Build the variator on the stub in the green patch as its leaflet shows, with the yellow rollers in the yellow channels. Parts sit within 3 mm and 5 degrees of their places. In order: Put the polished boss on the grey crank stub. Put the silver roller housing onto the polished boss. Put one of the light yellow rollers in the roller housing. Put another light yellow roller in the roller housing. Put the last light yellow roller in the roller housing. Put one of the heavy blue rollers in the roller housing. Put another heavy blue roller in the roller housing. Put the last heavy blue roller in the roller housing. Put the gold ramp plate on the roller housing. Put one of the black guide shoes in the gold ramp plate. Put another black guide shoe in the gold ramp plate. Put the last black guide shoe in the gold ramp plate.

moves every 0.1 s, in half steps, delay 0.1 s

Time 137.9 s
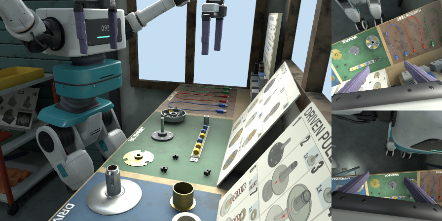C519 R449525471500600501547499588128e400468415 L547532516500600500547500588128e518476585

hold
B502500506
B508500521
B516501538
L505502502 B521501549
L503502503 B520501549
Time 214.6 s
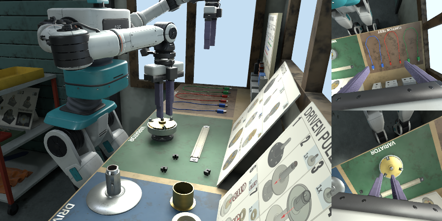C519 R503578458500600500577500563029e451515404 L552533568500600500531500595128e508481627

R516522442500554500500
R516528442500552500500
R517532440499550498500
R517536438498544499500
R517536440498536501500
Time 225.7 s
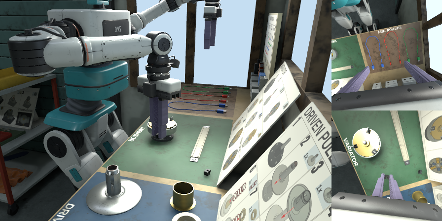C519 R499582434501600499571499429017e432517397 L553533568500600500531500595128e508482627

R486482568502558501500
R486484568502558499500
R486486568500560500500
R486488568500560500500
R487492569502560499500
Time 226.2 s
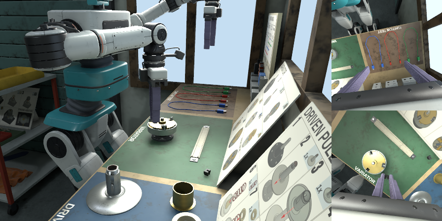C519 R495577452500600499523499403017e440515399 L552533568500600500531500595128e508482627

R486496568502558499500
R487504563500556500500
R488512557500550500500
R492522539502534499500
R495526522502518499500
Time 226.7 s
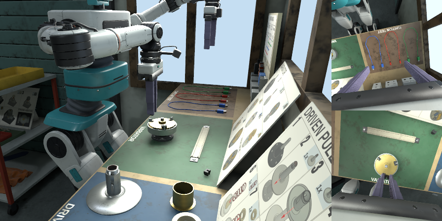C519 R491578469500600499474499403017e452515405 L553533568500600500531500595128e508482627

R498518509502508499500
hold
hold
hold
hold
R500502500498502501500
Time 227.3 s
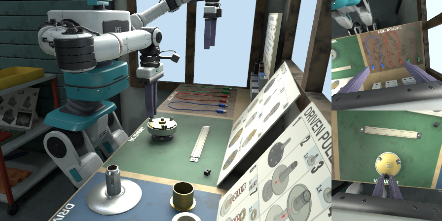C519 R491581471500600500469500405017e453517405 L553533568500600500531500595128e508482627

R500506500
R500508500
R500508500
R500506500
R498508501
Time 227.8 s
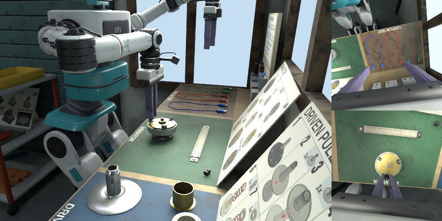C519 R491583471500600499468499405017e453518406 L553533568500600500531500595128e508482627

R498508501e497494497
R498508501e497494497
R500506500e500500500
R500508500
R500508500
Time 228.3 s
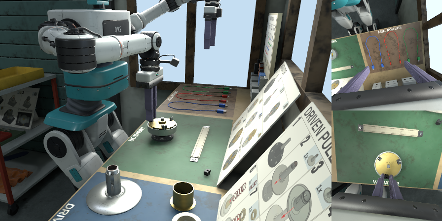C519 R490585471500600499468500405017e453517405 L553533568500600500531500595128e508482627

R500506500
hold
hold
hold
R500500500500500500512
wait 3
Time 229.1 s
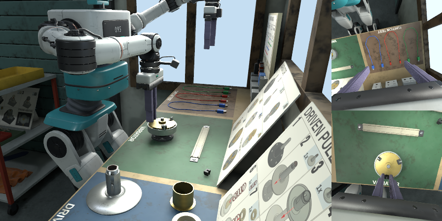C519 R490586471500600499468500405017e453518406 L553533568500600500531500595128e508482627

hold
hold
R500492500
R500474500
R511462485500504500500
R525460461501510502500
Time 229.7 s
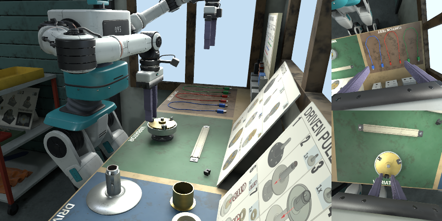C519 R490584471500600500468500405029e453517406 L553533568500600500531500595128e508482627

R540472440501514502500
R551490427500516500500
R556504420500516500500
R555512416500516500500
R555516418499514498500
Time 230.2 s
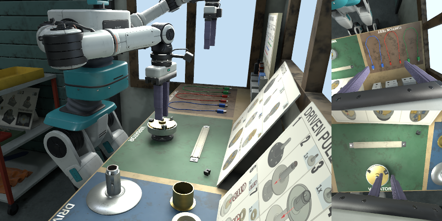C519 R502578455499600500456500410029e448515402 L553533568500600500531500595128e508482627

R555520418498514499500
R555524418498514499500
R558526419499512498500
R558526419499510498500
R556528420498510499500
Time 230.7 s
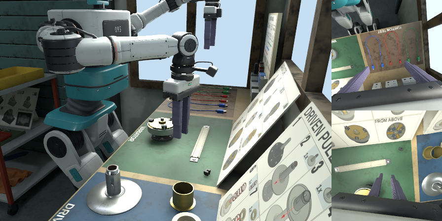C519 R517584432499600501445500417029e448517403 L553533568500600500531500595128e508482627

R552530422498508499500
R550528429498506499500
R543522441
R530516457499502498500
R518510475
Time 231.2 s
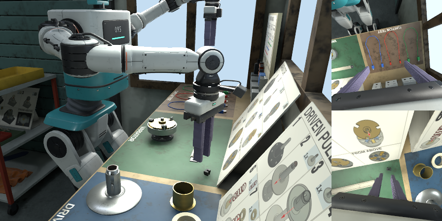C519 R530591412499600500439500420029e456520407 L553533568500600500531500595128e508482627

R510504491
R504500499498500499500
hold
R500500500
R500508500500498500500
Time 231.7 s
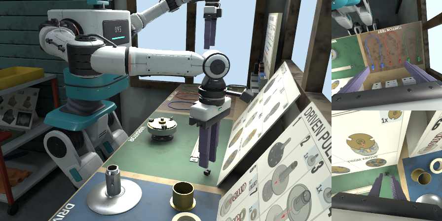C519 R533592409500600500439500421029e458521409 L553533568500600500531500595128e508482627

R502520499500492500500
R502528501500492500500
R502530501
R500524500
hold
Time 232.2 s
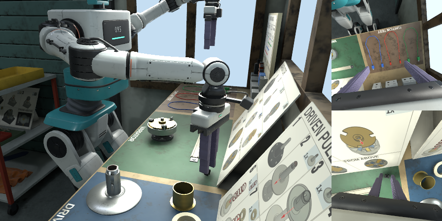C519 R533597409500600500442500418029e458523409 L553533568500600500531500595128e508482627

hold
hold
R500500500500498500471
hold
R500500500500500500500
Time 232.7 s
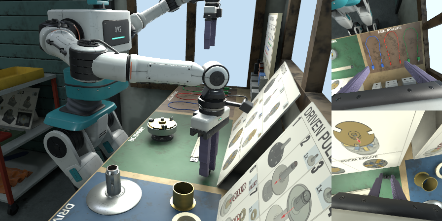C519 R533599409500600500443500418029e458524410 L553533568500600500531500595128e508482627

hold
hold
hold
R499490502
R498476507500496500500
R493464520500488500500e492474492
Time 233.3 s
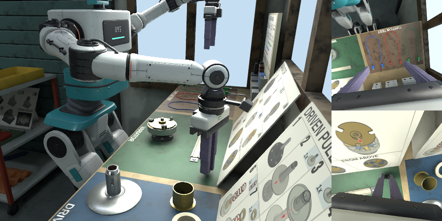C519 R533597409500600500443500418017e458523409 L553533568500600500531500595128e508482627

R486460541500476500500e487476489
R478462557500466500500
R474466567501460502500
R471470572501458502500
R470472574501456502500
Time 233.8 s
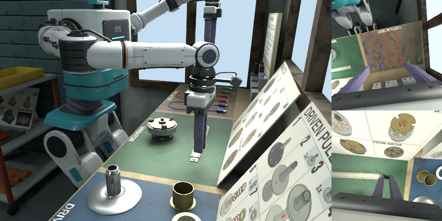C519 R528587423500600499468499405017e455518406 L552533568500600500531500595128e508482627

R470476574501456502500
R471478573502456501500
R472480575502456501500
R470482576502456501500
R470484576500456500500
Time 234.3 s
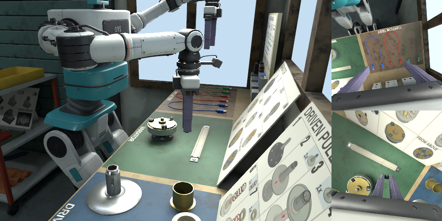C519 R519581443500600499510499400017e454516406 L553533568500600500531500595128e508482627

R472486575500456500500
R472490575501456502500
R470492576502456501500
R471496573502456501500
R474500569500460500500e528496520
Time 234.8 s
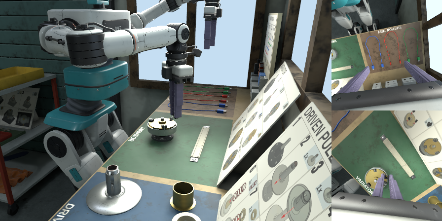C519 R511578464501600500550499413017e459515409 L553533568500600500531500595128e508482627

R481510553500470500500e520498515
R488520532500480500500
R494520516502490501500
hold
R500502500
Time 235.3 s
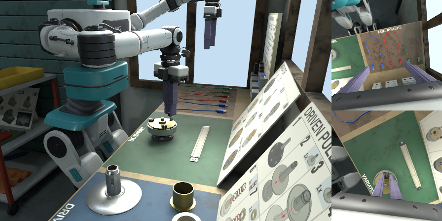C519 R507581474500600500567500425017e463516413 L553533568500600500531500595128e508482627

hold
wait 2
R500502500500504500500
R500506500
R500508500
R500506500
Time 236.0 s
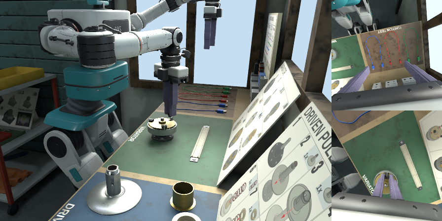C519 R507582474500600500565500424017e463516413 L553533568500600500531500595128e508482627

R502506499
R502506499
R502506501
R502506501
R500508500
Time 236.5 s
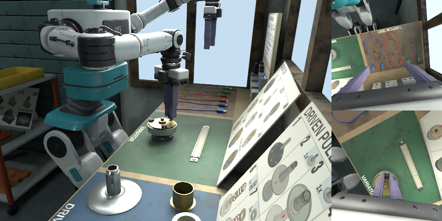C519 R508583474500600500565500424017e463517413 L553533568500600500531500595128e508482627

R500508500
R500506500
R500506500
R500508500
hold
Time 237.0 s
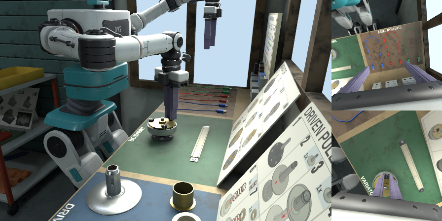C519 R508585474500600500565500424017e463518413 L553533568500600500531500595128e508482627

R500500500
hold
hold
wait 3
R500500500
R500496500
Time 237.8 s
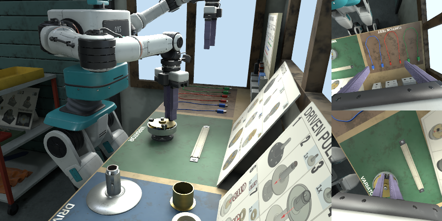C519 R508585474500600500565500424017e463518413 L553533568500600500531500595128e508482627

R500492500
hold
hold
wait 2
R502502499498500501500
hold
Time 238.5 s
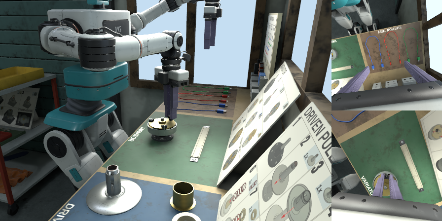C519 R508584474500600500565500424017e463518413 L553533568500600500531500595128e508482627

R500504500
R500506500
R500508500
R500506500
hold
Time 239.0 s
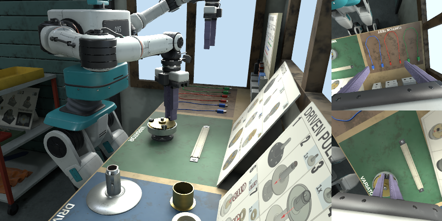C519 R508586474500600499565500424017e464518413 L553533568500600500531500595128e508482627

hold
hold
R500500500500498500500
R499500502500494500500
R499500502500492500500
R499500502500490500500
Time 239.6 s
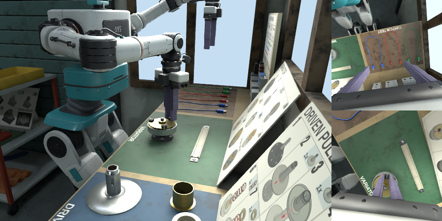C519 R508586474500600499567499425017e464518413 L553533568500600500531500595128e508482627

R499500502
R499500502500496500500
hold
hold
R500500500500500500512
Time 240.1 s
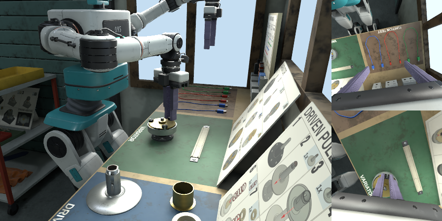C519 R507586474500600499571499429017e464518413 L553533568500600500531500595128e508482627

hold
hold
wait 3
R500498500
R499484498
R497466495
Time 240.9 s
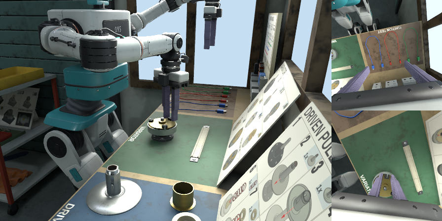C519 R507586474500600499571499429029e464518413 L553533568500600500531500595128e508482627

R490450476
R480444454
R470448433
R463456421
R461464413
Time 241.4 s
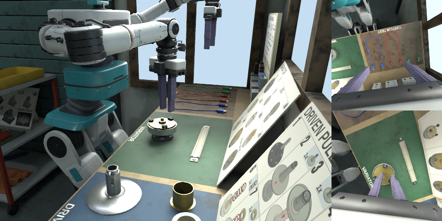C519 R503574465501600499571499429029e456513407 L553533568500600500531500595128e508482627

R459472412
R458480410
R460484409
R461492415
R466498424
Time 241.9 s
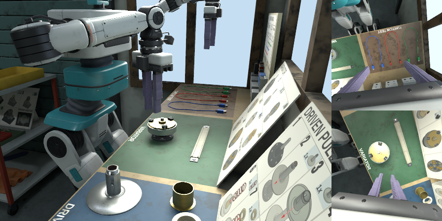C519 R493566441501600500571499429029e433512397 L553533568500600500531500595128e508482627

R475502442
R484504461
R491504480
hold
R500500500
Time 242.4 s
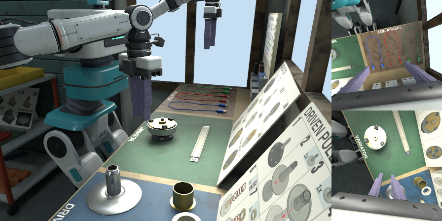C519 R487566427501600500571499429029e420513395 L553533568500600500531500595128e508482627

hold
hold
hold
hold
hold
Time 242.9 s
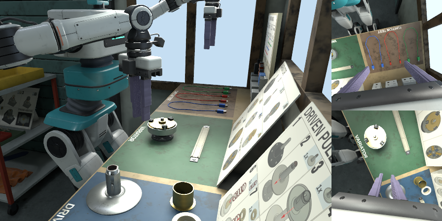C519 R487567427500600499571499429029e420513395 L553533568500600500531500595128e508482627

hold
hold
hold
hold
hold
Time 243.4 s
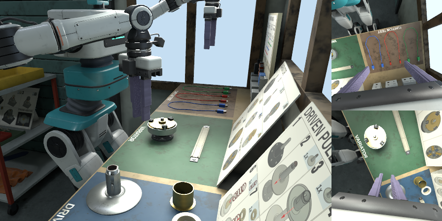C519 R487566427500600499571499429029e420513395 L553533568500600500531500595128e508482627

done
